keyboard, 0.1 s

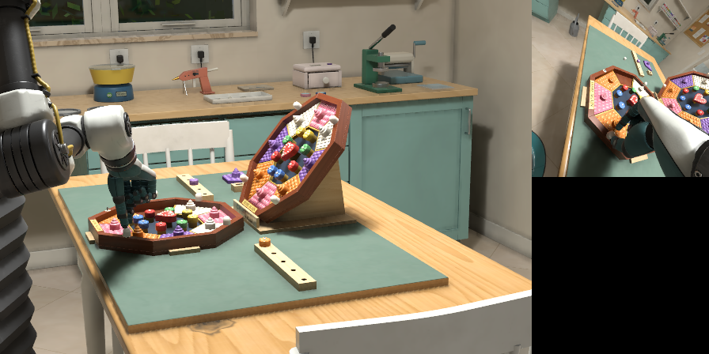R -274 469 1625, 0 100 0, 18 0 98, 4, tips 15 33 125, 16 59 126, 6 44 74, -10 40 66, -21 39 60. Base. Camera 1331, 0 24 97, 100 2 0

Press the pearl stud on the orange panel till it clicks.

> x4 index 0 -3 0
